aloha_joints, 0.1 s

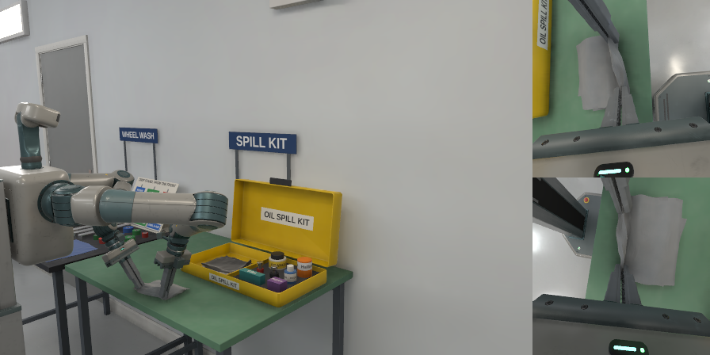R joints 93 61 -121 132 -93 58 -24, 377 -247 25, -17 25 -95, 99 5 -16, 4. L joints 86 3 -118 135 36 -70 60, 357 -117 29, 26 -41 -88, -97 -11 -23, 4. Torso joints 733. Base. Camera -503 -1559 697, 73 66 -16, 67 -74 -1
[1.509, 0.045, -2.060, 2.356, 0.634, -1.227, 1.049, 0.03, 1.628, 1.063, -2.104, 2.309, -1.617, 1.014, -0.421, 0.03, 0.733, 0.000, 0.000, 0.000]

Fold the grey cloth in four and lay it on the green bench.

[1.508, 0.046, -2.061, 2.355, 0.634, -1.225, 1.047, 0.14, 1.629, 1.066, -2.104, 2.307, -1.614, 1.014, -0.426, 0.14, 0.733, 0.000, 0.000, 0.000]
